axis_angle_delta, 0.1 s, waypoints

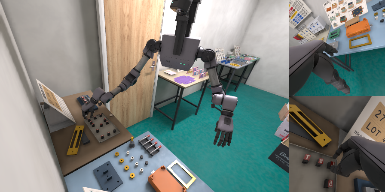R 563 -533 50, 0 0 -100, 74 -68 0, 10, tips 15 29 124, 22 64 126, 5 43 74, -11 40 66, -27 38 59. L 487 386 198, 0 0 -100, -100 0 0, 96, tips 15 12 123, 26 -105 124, 5 -106 125, -16 -106 122, -40 -102 103. Base. Camera 1214 162 795, -81 -29 -51, -38 92 8

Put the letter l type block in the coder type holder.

right position: -0.1 0.1 -1.0; gripper: 0.4; thumb: 0.0 0.5 0.0; index: 0.0 -0.4 0.0; middle: 0.0 0.0 0.0; ring: 0.0 0.0 -0.1; little: 0.0 0.0 0.0
left position: 0.0 0.0 0.0
base: -0.1 0.0 0.0
